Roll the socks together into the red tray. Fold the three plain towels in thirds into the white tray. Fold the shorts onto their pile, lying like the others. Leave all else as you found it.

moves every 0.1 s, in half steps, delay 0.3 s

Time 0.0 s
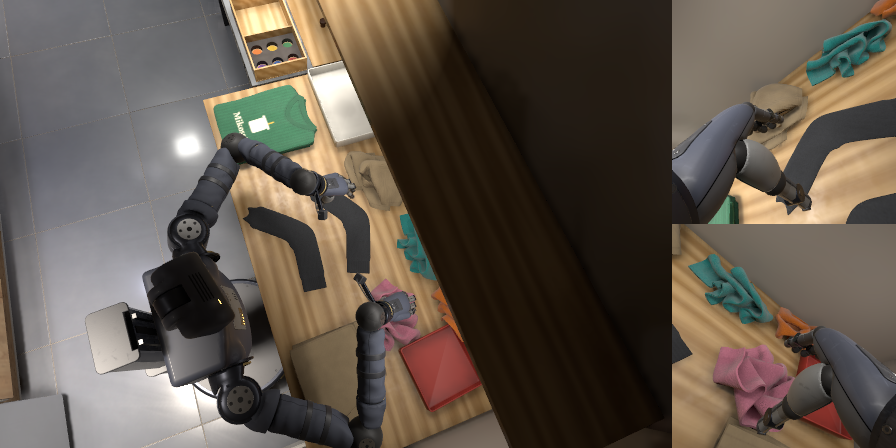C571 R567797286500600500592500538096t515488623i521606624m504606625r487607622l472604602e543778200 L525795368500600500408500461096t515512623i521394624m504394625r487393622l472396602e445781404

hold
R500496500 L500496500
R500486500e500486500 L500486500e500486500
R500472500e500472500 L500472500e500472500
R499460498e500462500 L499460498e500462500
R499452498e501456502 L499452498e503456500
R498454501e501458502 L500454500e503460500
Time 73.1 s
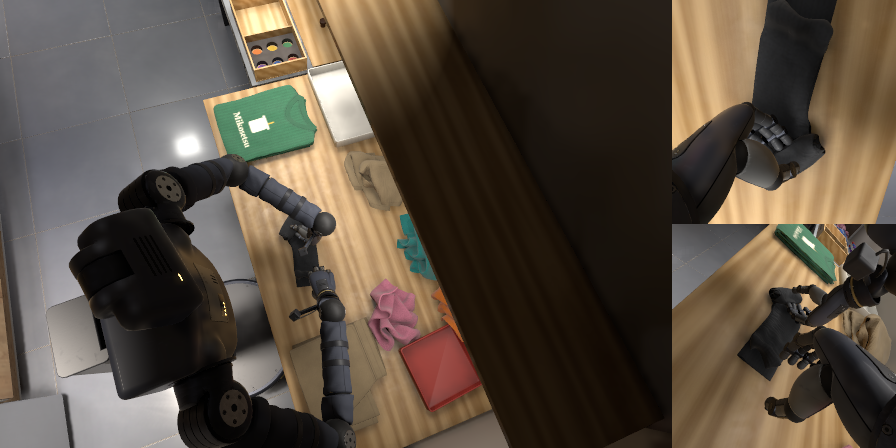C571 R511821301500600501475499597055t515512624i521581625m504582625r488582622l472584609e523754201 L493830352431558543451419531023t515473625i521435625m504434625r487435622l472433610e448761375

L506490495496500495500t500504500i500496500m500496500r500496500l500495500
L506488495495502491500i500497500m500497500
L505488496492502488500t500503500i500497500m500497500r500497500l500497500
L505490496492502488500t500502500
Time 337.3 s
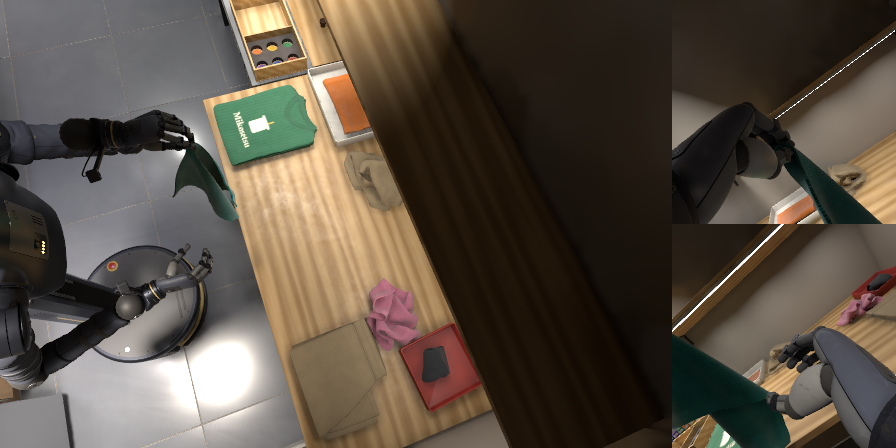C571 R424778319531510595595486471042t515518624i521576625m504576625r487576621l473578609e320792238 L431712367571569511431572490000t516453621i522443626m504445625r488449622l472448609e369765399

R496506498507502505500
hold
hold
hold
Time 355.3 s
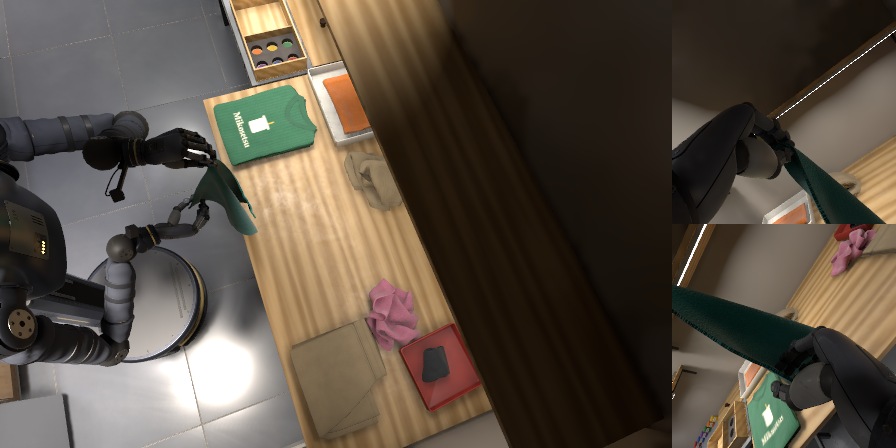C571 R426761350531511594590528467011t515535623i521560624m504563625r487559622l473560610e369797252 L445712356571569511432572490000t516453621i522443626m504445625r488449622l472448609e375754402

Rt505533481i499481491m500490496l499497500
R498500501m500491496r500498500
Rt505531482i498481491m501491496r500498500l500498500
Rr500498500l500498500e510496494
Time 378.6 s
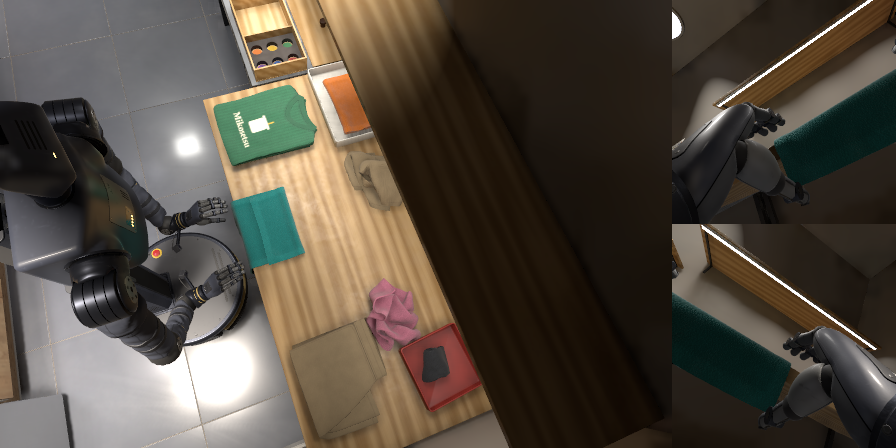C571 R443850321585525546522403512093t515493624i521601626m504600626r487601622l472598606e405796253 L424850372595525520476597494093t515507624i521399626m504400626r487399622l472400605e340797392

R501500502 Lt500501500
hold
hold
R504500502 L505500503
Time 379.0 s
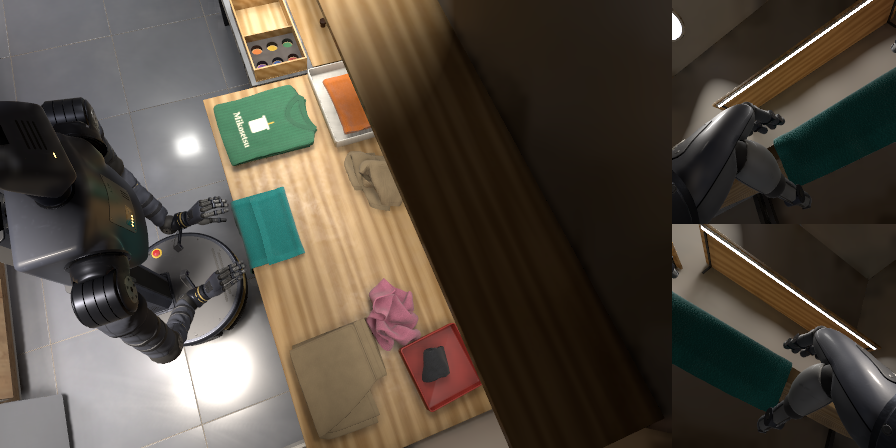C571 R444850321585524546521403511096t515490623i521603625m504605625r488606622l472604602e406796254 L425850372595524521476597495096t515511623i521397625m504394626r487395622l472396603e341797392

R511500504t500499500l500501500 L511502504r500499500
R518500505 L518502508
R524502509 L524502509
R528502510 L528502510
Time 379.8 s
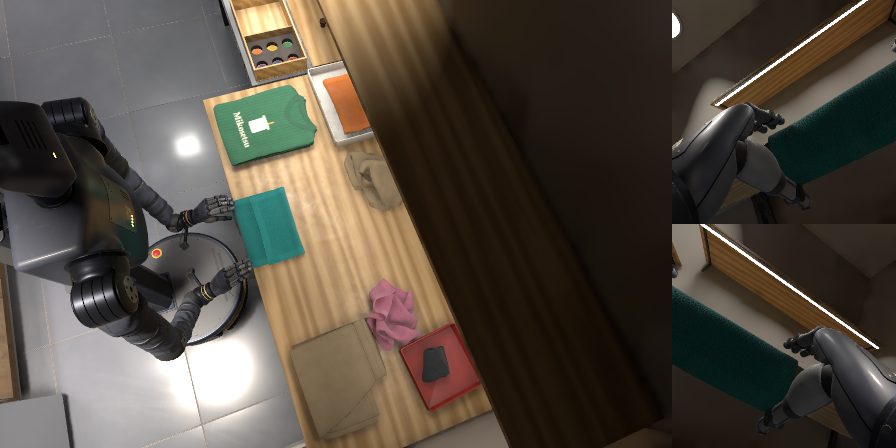C571 R449850323585524546521403511096t514488623i521603625m504605625r488606622l473602603e408796256 L430850375595524521477597495096t515511623i521397625m504394626r487394622l472396602e344798392

R526502509i500505499l499502499 L525502510
R519502507i500506498 L518502505
R512500505 L514500504
R505500503i500501500
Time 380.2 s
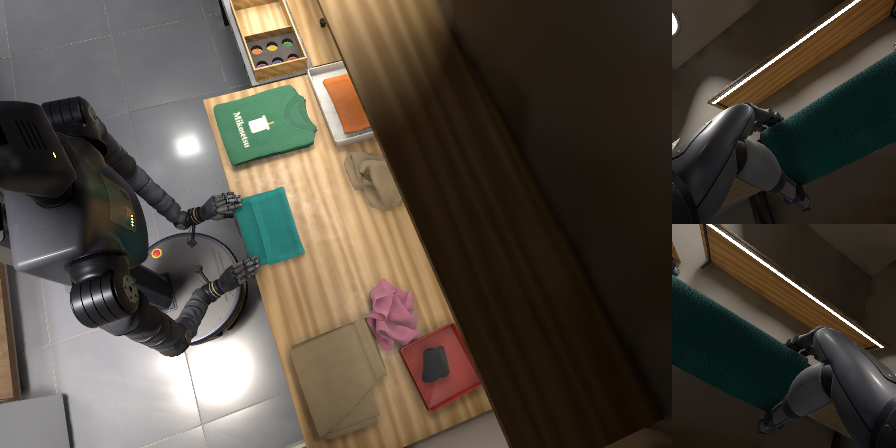C571 R456851326585524546521403511096t514488623i521602626m504606625r488606622l473602603e411797259 L437851378595524521477597495096t515512623i522394624m504394626r487394622l472396602e350798394

hold
hold
L500500500
hold
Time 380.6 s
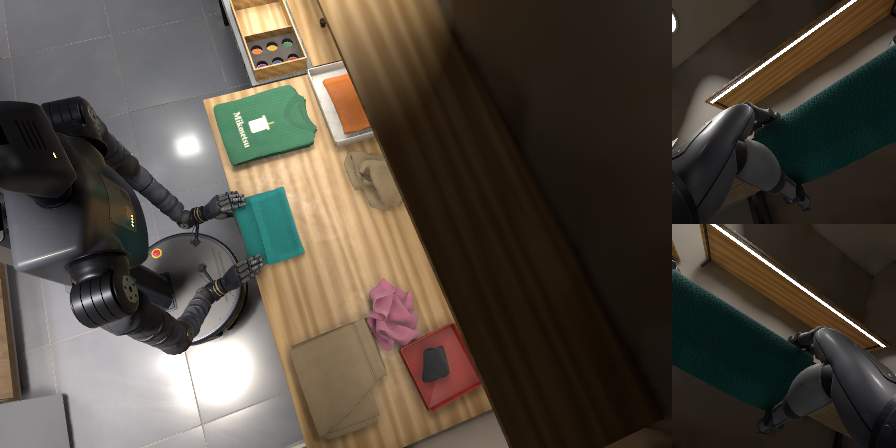C571 R458851327585524546521403512096t514488623i521606624m504606625r488606622l472604602e412797260 L440851378595524521477597495096t515512623i522394624m504394626r487394622l472396602e352799394

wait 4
Ri500499500m500499500l500499500 Lt500498501i500501501l500501500
R499498498t501505501i500497501r500494500l500496502 L496498498t500494502i499502501m500501500r500506500l500504502
R495494497t501518504i500491503m500495501l500496502 L493496498t500484504i499508502m500505500
R490494495t501535504i500483503m500489501r500493500l500495503 L492494497t500470504i499515504m500509501r500505500l500503502
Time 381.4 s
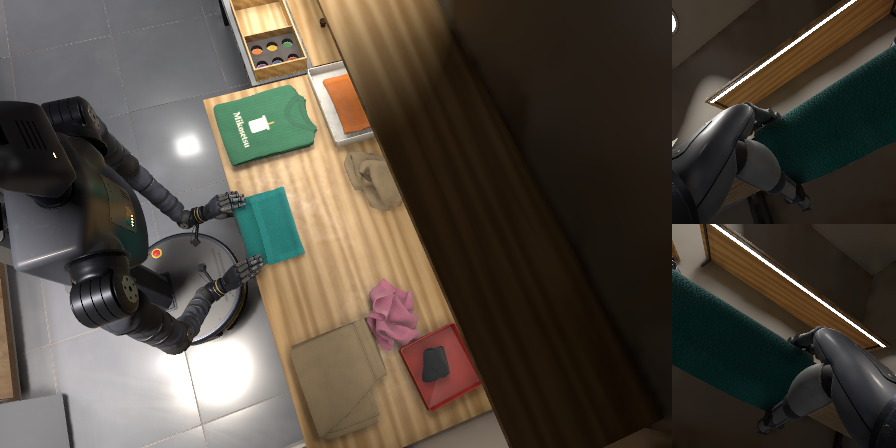C571 R458851327585524546521403511096t515488623i521605624m504606625r488606622l472604602e412797260 L440851378595524521476597495096t515512623i522394624m504394626r487394622l472396602e352799394

R489494496t501542500i499478502m500486500r500496500 L492492497t500500499i500503500m500502499l500499499
R492494497t501535497i499481500m500488499r500496500l500497502 L492494497t500504499i501500500m501500500r500504500l500502501
R489496496t502524493i500477498m500488499r499495500l500496502 L492494497t500491500i500508501m500504500l501504502
R488498495t502520488i500467493m500476497r499488500l501489503 L489494496t501464498i500518500m500511500r500504500
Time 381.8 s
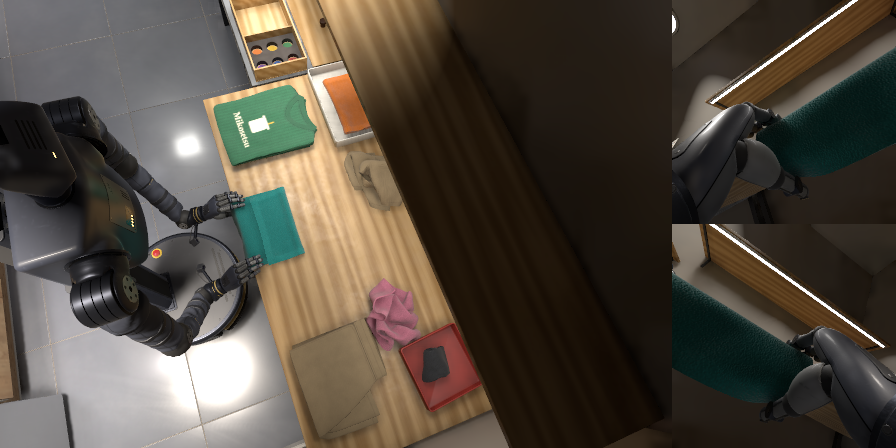C571 R457850327585524546521403511077t515506627i521595627m504601626r488600622l472600605e412796259 L438850378595524521476597495080t515496627i521403627m504399626r487399622l472400604e351798395

R483500493t501509492i500474496m500480498r500485500l500489503 L488496495t502460496i499519500m500512500
R481502493t500499498i500482497m500489499r500492500l500495501 L485498495t502472494i500517498m500509500r500503500l500501501
R475504490t499488502i500491499m500494499r500495500l500495500 L483498493t502480490i500527495m500518498r500505500l500504502
R478502490t499470503i500506499m500506499r500506500l501501500 L483498493t500498496i500518497m500511499
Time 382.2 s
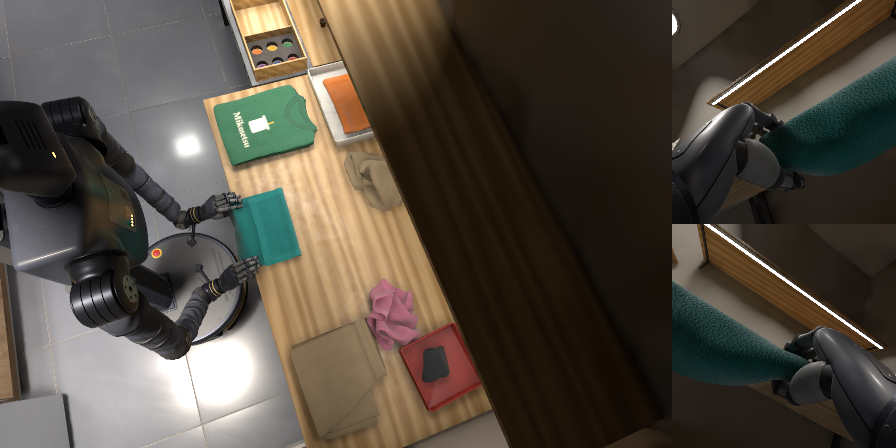C571 R456848326586523546521403511031t517538623i521584627m504585625r487592622l472593608e412796257 L437848377595524521477597495059t515483627i521411629m504405626r487403622l473404606e348798396

R482502492t499480502i500498499m500497499r500497500l500497500 L483498493t499513500i500511497m500506499r500509500l499506502
R483500493t499481501i500506499m500505500r500505500l500505500 L481500493t498532503i500493499m500493500r500502500l500502501
R485496495t500494500i500502500m500501500r500500499l500502500 L482502495t498522503i500503499m500503500r500511500l500508501
R488494495t500495500i500504500m500504500r500503499l500503500 L485498495t499519500i500495499m500496500r500501500l500501500
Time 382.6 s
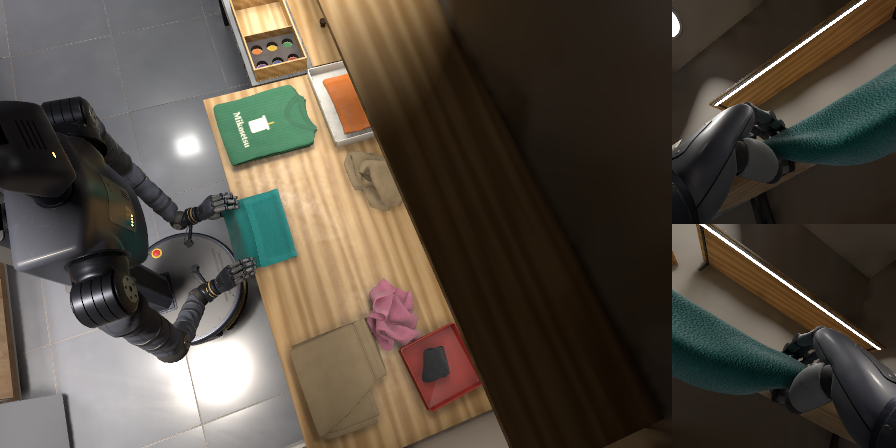C571 R453847325586524546521403511043t516525624i521582626m504583625r487584622l473585609e411796254 L434847376595523521477597495028t517462622i521419627m504418625r487408622l473407608e346798396

R489494496t500501500i500498500m500498500r500498500l500498500 L489496496t500506499i500499499m500501500r500502500l500502500
R490496495l499500500 L490496495t500504500m500498500
R488496495t500504500i500496500m500496500r500496500l500497500 L489496494t500499500i500501500r500503500l500504500
R488496495t500506500m500499500r500495500l500494500 L488496495t501490500i500505500m500502500r500506500l500506500
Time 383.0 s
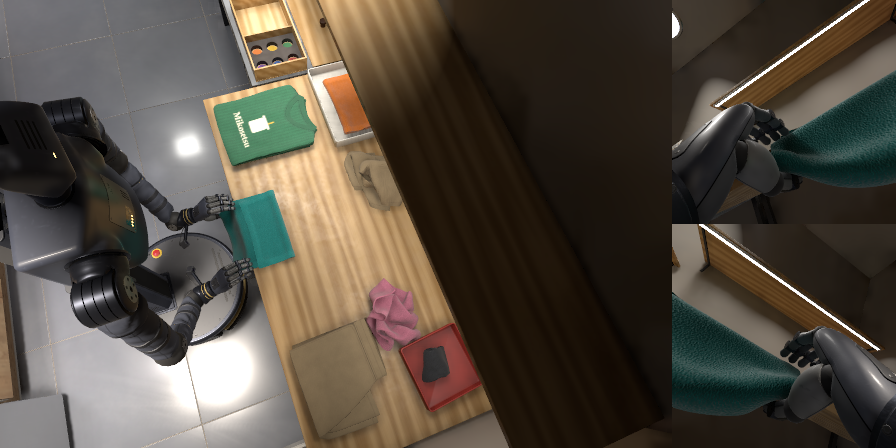C571 R450847324585524546521403512062t515509624i521586625m504586625r487586622l473588609e409795252 L431847375595524521476597495052t515485625i521418626m504418625r487417622l472414610e343797397

R488496495t501517498i500492499m500496499r500495500 L488496495t500496500i500504500m500503500r500503500l500502500
R489496496t500501500i500499500m500498500r500496500l500496500 L489494496t500497500i500504500m500505500r500502500l500502500
R489496496t500511499i500492500m500494500r500495500l500495500 L489494496t500494500i500504501m500502500r500504500l500504500
R492496497t499498501i500497501m500497501r500497500l500498500 L489496496t501480497i500510499m500505499
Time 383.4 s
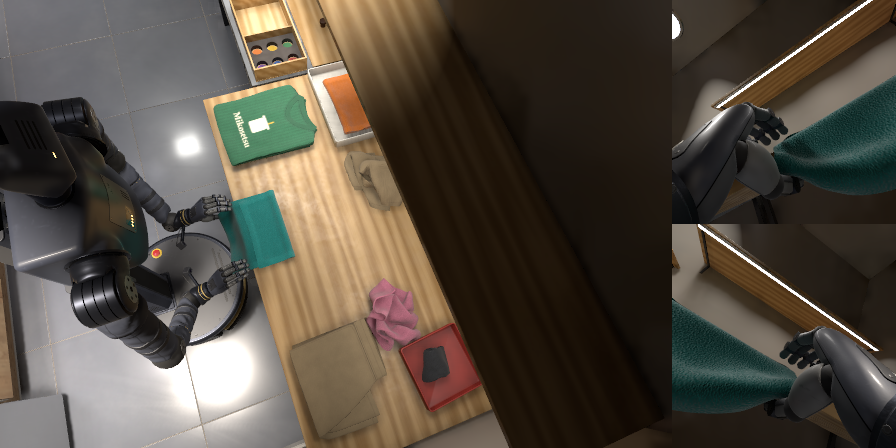C571 R447846322585524546521403511056t515512624i521583625m504583625r487582622l473584610e408795251 L428846374595524521476597495056t515488624i521417625m504416625r487419622l472417609e341797397

R492496497t500501500i500495500m500495500r500496500l500497500 L492498497t500496500i500505500m500505500r500505500l500504500
R492496497t500502500m500499500r500495500l500495500 L492496497l500503500
R492496497t501512498i500493499m500497499 L492496497t499505502i500501501m500504501r500504500l500504500
R493496498t500501500i500497500m500497500l500499500 L493496498t500498500i500501500m500501500r500505500l500505500
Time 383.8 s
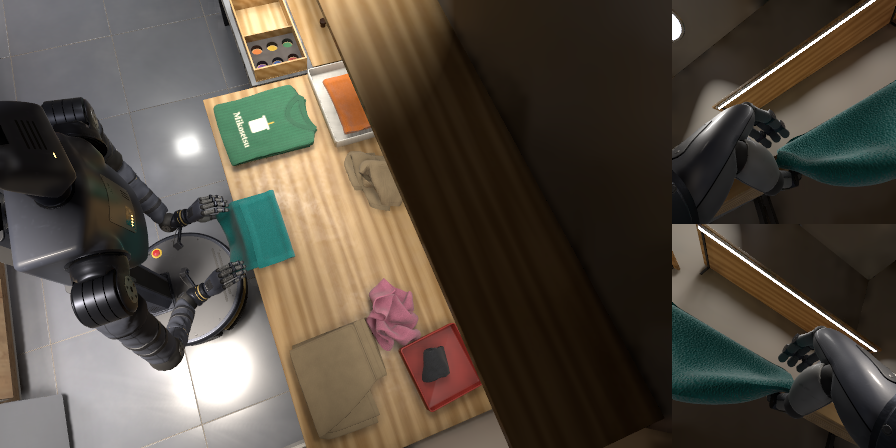C571 R445845322585524546521403511040t515522624i521576625m504578625r487577622l473578609e408794249 L426845373595524521476597495040t515478624i521424625m504421625r487423622l472421609e339796398

R493496498t500505500i500496500m500497500r500497500l500497500 L495496497t501486497i500507499m500503499l500505500
R493496498t501516496i500491498m500494499r500496500l500496500 L495496497t500498500i500504500m500504500l500503500
R492496497t500502500i500496500m500495500r500496500 L492496497t500496500i500503500m500502500r500503500l500503500
R492496497m500496500l500497500 L492496497t501485496i500508498m500506499r500504500l500503500
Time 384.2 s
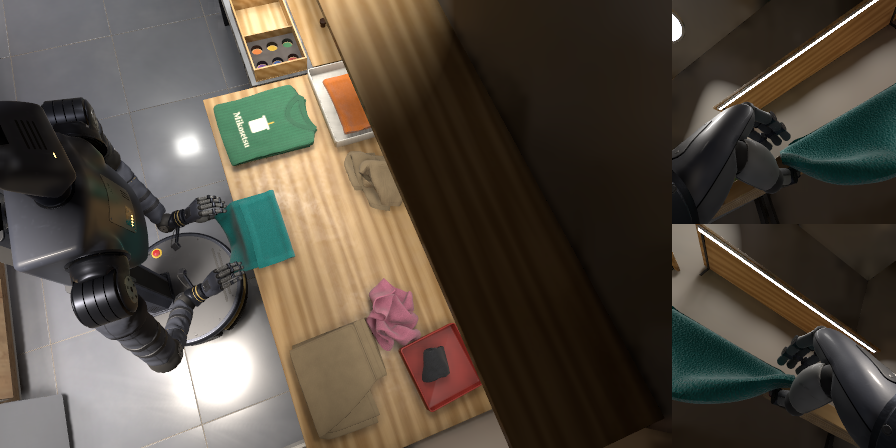C571 R443844321585524546521403512030t516527623i521571625m504575625r487572622l473574609e407794248 L424844372595524521476597495035t515477624i521428625m504426626r487428622l472426609e338796398

R495496497t499494502i500499501m500496500r500496500l499496500 L492496497t500498501i500504500m500505500r500505500l500504500
R496496498m500496500
R496496498t500502500i500496500m500496500r500495500l500495500 L496498498t499505502i500501501m500504500r500504500l500504500
R496498498t500503500i500497500m500496500r500497500 L496496498i500503500m500505500
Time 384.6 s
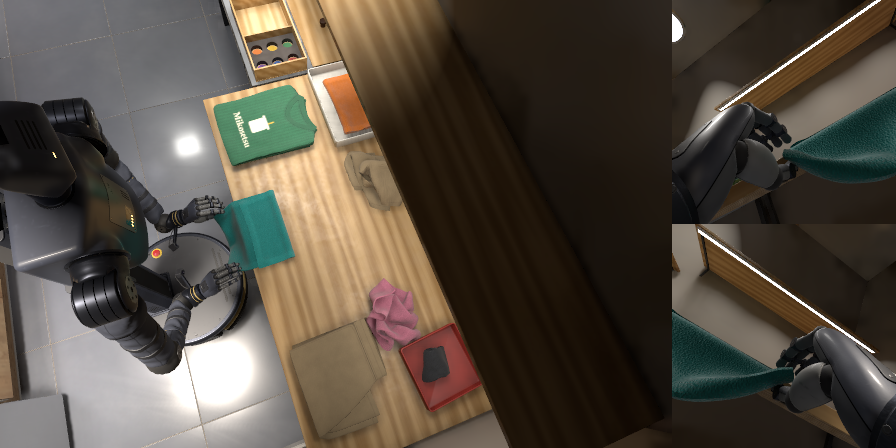C571 R442843320585524546521403512019t516533623i521565625m504569625r487568622l473570610e406794247 L423843372595524521476597495025t515471624i521432625m504429625r487432622l472430609e337795398

R496498498i500496500m500496500r500496500l500495500 L496496498t501491497i500504499m500502499r500504500l500504500
R496498498t500503500m500496500 L497498500t502478492i500510497m500504498l501504500
R496496498t500503500i500496500m500496500r500496500l500496500 L497498500t500498501i500503501m500504501r500504500l501505500
R496496498i500496500m500496500r500497500 L496496498m500502501
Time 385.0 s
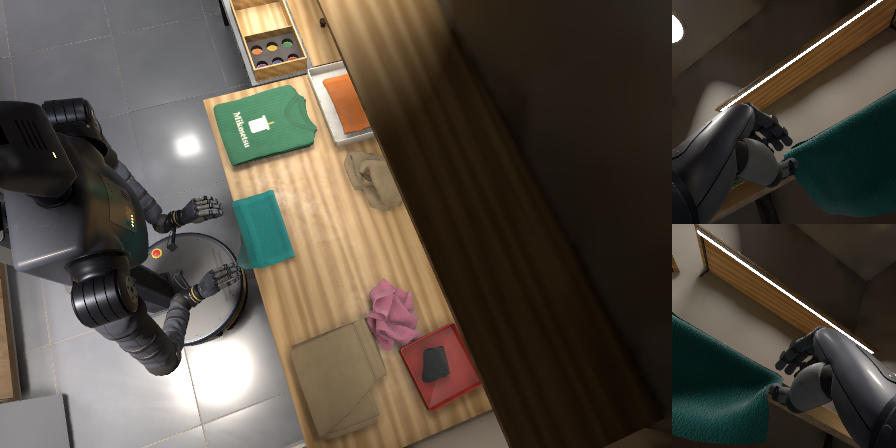C571 R441842320585524546521403511017t515531624i521562625m504564625r487562622l473565610e406793246 L422842371595524521476597495016t515468624i521438625m504436625r487437622l472435609e336795398

R496498498t499503500i500496500m500496500r500495500l500494500 L496496498t499507504i500501501m500503501r500506499l500505500
R496498498t499503500i500495500m500496500r500495500l500494500 L496498498t500499501i500505500m500505500r500506499l500505500
R496498498t500503500i500495500m500496500r500494500l500494500 L496498498t500496500i500506500r500506500l500505500
Rt500503500i500495500m500496500 Lt500495500i500505500m500505500l500504500
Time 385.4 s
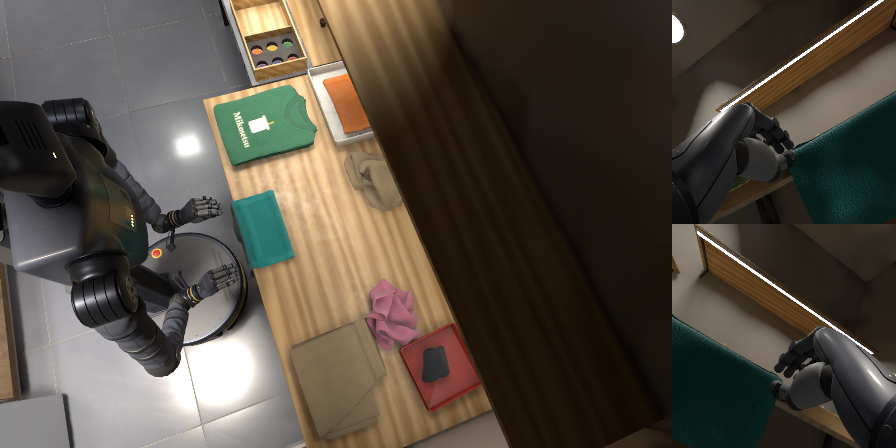C571 R440842320586524546521403512010t516534624i521559625m504560625r487559622l472561610e406793246 L421842371595524521476597495001t516458622i521443625m504440625r487441622l473440609e335795399

Rt500503500m500496500 Li500504500m500505500
Rt500503500m500496500 Lt501490497i500507498m500503499
Rt500504500 Lt502477490i499514494m500506497
Rt500504500 Lt503476489i498514494
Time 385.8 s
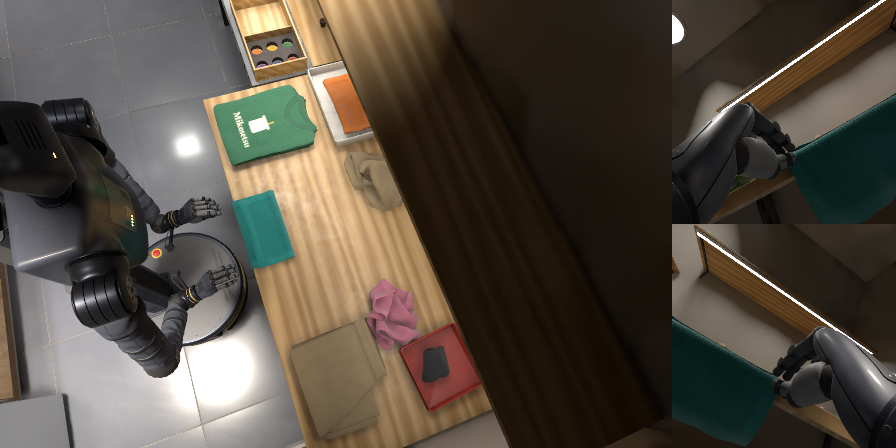C571 R439841319585524546521403511002t515537624i521553625m504555625r487553622l472554610e406793245 L420841371595524521477597495000t515460624i521447626m504445625r487448622l473446609e334794399

Rt501507498i499495498m500498499 Lt502484494i498510496m500503499
Rt502517493i499489496m500495498 Lt502496498i500505498m501500500
Rt501510496i499493497m500497499 Lt502500500i501503499m501499501
R500494500498500501500t501502499i500497499m501500500 L500496500498500501500t501499499
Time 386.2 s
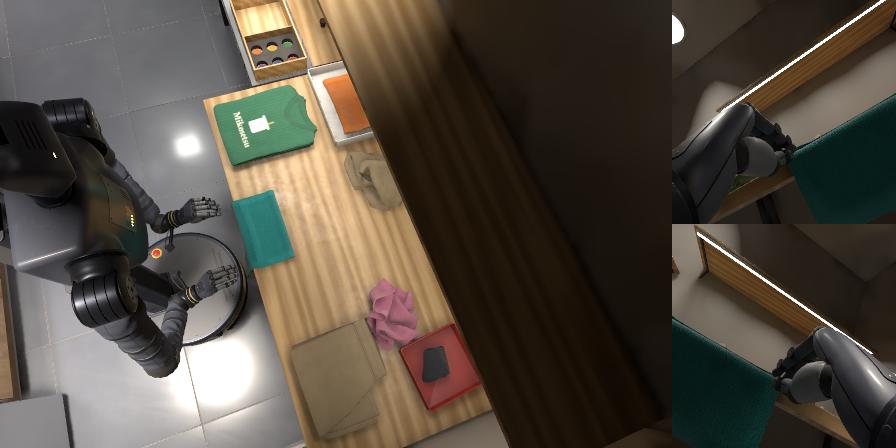C571 R439841319585524546521403511000t515540624i521552626m504550625r487551622l473553610e406793245 L420841371595524521477597495000t514454623i521448626m504449624r487449622l473447609e334794399

R502484499497500505500m501500500 L502486499498502507500t500498499i500503499
R504472499494500511500t501502499 L503472497498502513500m500501500
R508456501490498516500i500497499 L509454498497502518500e455476531
R514446504490496522500 L514446498497502524500m500500499
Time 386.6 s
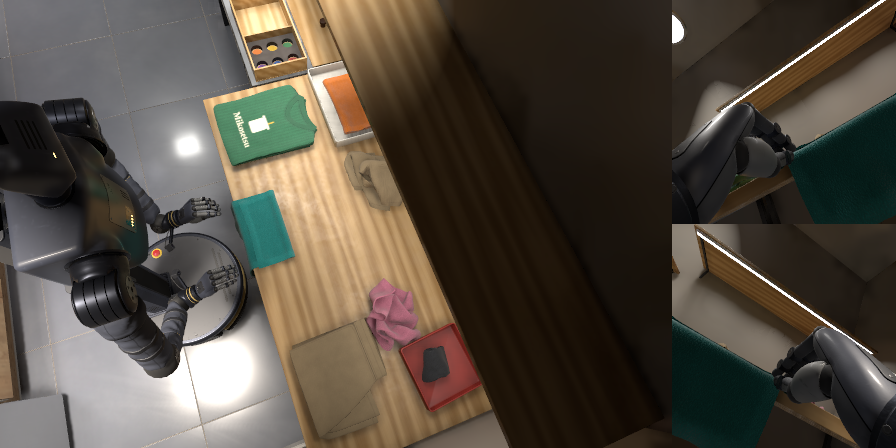C571 R439841319585525546522403512000t514542624i521551626m504549625r487551622l473553610e406793245 L420841371595524521476597495000t514457624i521448626m504448625r487449622l473447609e334794399

R518448505487496525500 L520448499495504528500
R524460509485496526500 L527458500494506529500
R533474514487496525500 L535474507495504528500
R543486518489498523500 L542488511495502525500
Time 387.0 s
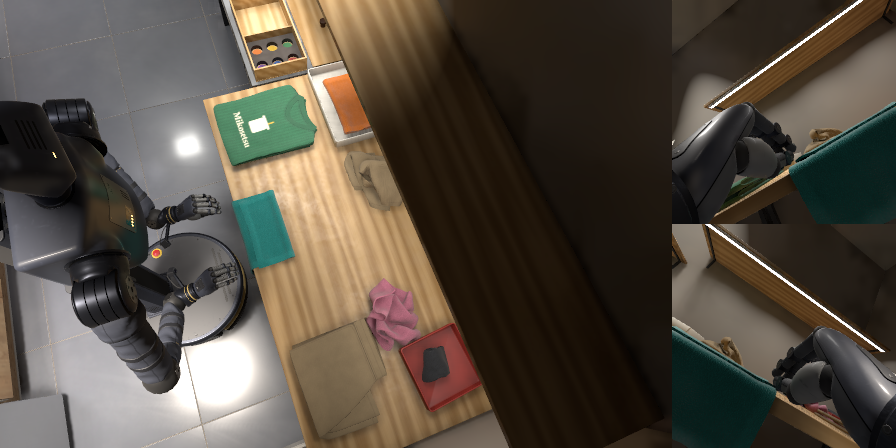C571 R440834319582535545531406517000t515541624i521551626m505549625r487551622l473553610e409787234 L422834370592535519466594493000t514457624i522448626m504449625r487449622l473447609e325790405

R554492522487498522500 L553492518495502525500
R562494525487498522500i499497499e538486498 L564492521495502525500
R572496530486498523500 L573494526495502525500
R574496533486498523500 L577494528497502527500
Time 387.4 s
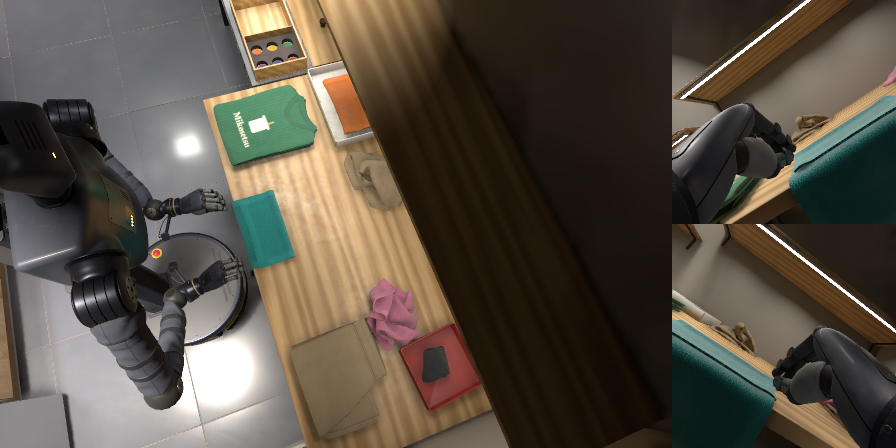C571 R447828322571557541549418529000t515541624i522551626m505549625r487551622l473553610e414781227 L429828371581557515444582490000t514457623i522448626m504448625r487449622l473447609e321786410

R574494533489498523500 L577494528497504527500
R571496533489496523500 L575496525497504524500
R569504533487496522500e552494523 L572502522497504524500
R563512530487498519500 L564512521497502524500
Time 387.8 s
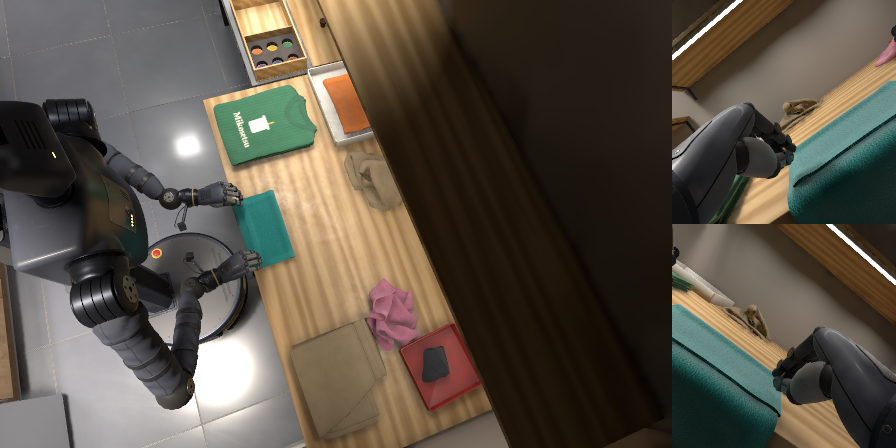C571 R461827329560572535561430538000t515541624i521551626m505549625r487551622l473553610e423778228 L444827377569572511429569489000t514457623i522448626m504448625r487449622l473447609e326789407

R548524522490498516500 L547526517497502521500
R527530513494498511500 L530532511499502514500
R511530506497498505500i500498499 L514532504
R503524500 L503524500498500501500
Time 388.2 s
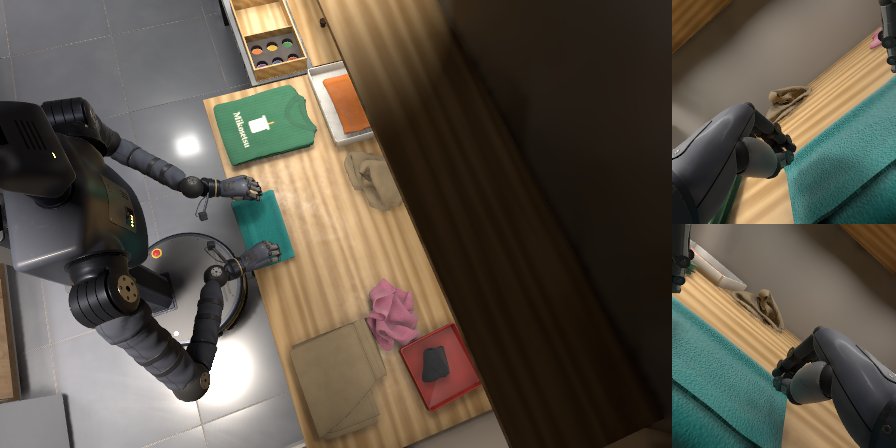C571 R476828336547583530570445545000t515541624i521551626m505549625r487551622l473553610e432778233 L459828382555583508418556489000t514457623i522448626m504448625r487449622l473447609e340792412

hold
R500504500t501507498i499494498m500499499r500496500l500496500
Rt503522491i498486494m500494497 L500500500
Rt505535481i498478490m500490495
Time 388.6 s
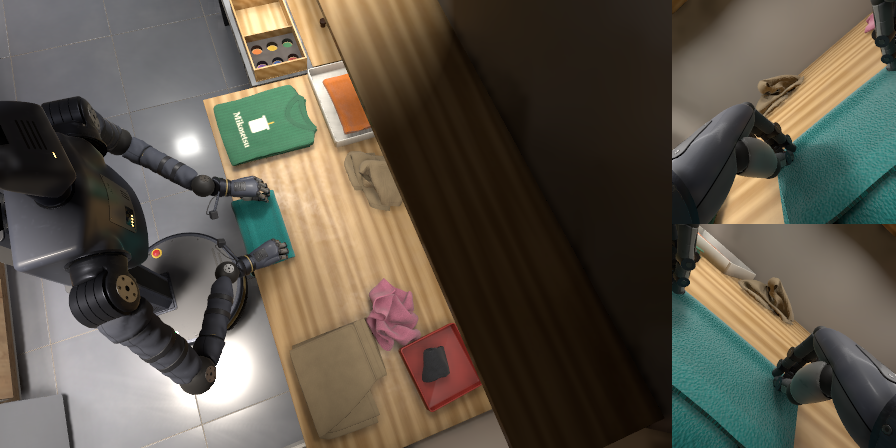C571 R479835337542586528572450548000t515541624i521551625m505549625r487551622l473553610e434779236 L463835383550587506414550489000t514457623i522448626m504448625r487449622l473447609e346793413

Rt507538477i499475487m501490494
Rt507536478
Ri498474487m503491495
hold
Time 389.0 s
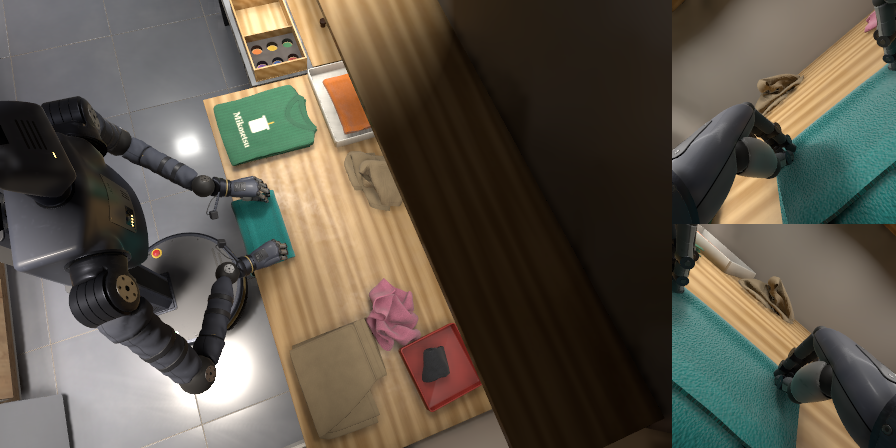C571 R479835337542586528572450548000t514544623i518552626m504548624r487548622l472549610e434779236 L463835383550587506414550489000t514457623i522448626m504448625r487449622l473447609e346793413

Rt507533479
Ri496475487m503490495
hold
Rt508533479
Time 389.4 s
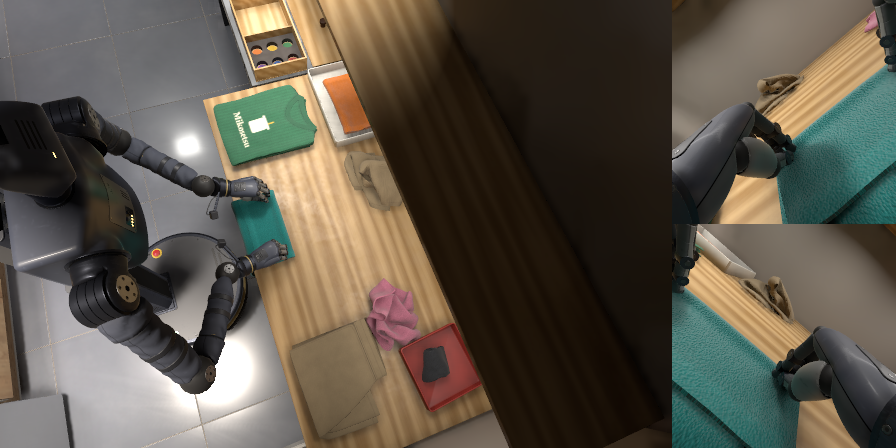C571 R479835337542586528572450548000t513548622i522550625m502547624r487547622l473549610e434779236 L463835383550587506414550489000t514457623i522448626m504448625r487449622l473447609e346793413

Ri496477487m503489494
hold
hold
Rm502488494
hold
